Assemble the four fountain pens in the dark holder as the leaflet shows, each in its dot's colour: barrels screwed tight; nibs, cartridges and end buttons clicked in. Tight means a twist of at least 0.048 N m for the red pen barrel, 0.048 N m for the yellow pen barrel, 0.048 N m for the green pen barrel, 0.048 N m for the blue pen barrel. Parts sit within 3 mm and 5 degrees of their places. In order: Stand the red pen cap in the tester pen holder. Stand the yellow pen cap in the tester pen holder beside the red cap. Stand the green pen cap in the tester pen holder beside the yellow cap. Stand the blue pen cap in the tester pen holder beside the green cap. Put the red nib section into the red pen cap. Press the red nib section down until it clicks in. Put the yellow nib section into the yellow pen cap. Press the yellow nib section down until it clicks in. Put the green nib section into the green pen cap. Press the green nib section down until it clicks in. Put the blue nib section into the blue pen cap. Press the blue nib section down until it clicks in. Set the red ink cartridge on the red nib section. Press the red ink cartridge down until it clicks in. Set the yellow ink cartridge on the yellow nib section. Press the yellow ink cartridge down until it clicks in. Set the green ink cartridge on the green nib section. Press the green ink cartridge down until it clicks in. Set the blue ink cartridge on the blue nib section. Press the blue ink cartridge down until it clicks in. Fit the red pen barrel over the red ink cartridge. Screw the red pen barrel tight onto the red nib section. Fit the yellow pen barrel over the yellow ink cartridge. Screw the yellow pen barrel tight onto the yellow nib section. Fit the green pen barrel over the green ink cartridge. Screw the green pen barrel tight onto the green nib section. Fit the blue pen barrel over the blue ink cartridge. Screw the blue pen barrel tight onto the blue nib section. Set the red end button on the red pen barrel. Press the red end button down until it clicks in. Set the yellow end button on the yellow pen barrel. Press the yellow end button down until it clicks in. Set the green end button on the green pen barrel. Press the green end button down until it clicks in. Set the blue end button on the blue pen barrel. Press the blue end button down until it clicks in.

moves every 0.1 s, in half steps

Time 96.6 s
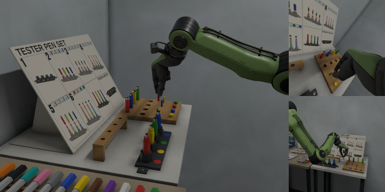C518 R517559449498600505463495593000t515538624i516555626m507545564r490542558e597533410

R485488407500464500500
R485490410500464500500
R485490410500464500500
R485490410500464500500
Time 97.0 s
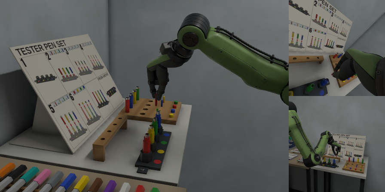C518 R514557431497600505441494580000t515538624i516555626m507545564r490542558e598538402

R485490410500464500500
R485490413499464499500
R486490412499464499500
R485490413499464501500
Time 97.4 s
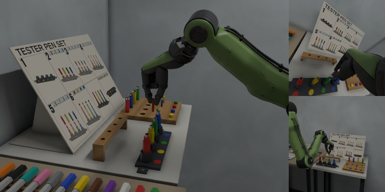C518 R511555413496600504422495563000t515538624i516555626m507545564r490542558e596543389

R487492413499464501500
R487494416500466500500
R487498422499468499500
R487504430499470499500
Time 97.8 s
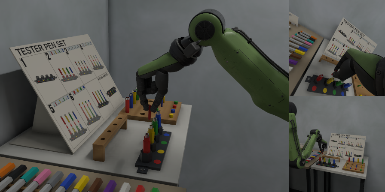C518 R509553397495600503410495543000t515538624i516555626m507545564r490542558e593547374

R493514452500480500500
R497520473499490501500
R499516490
hold
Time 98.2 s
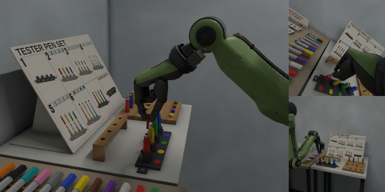C518 R508557392495600502407494536000t515538624i516555626m507545564r490542558e593547367

R500500500500500500500
hold
hold
R500500500
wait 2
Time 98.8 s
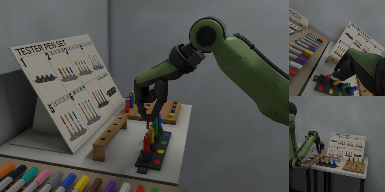C518 R508557392495600502407494536000t515538624i516555626m507545564r490542558e593547366

hold
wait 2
R497502503493510498500
R496504504486518500500
R497510503489516500500
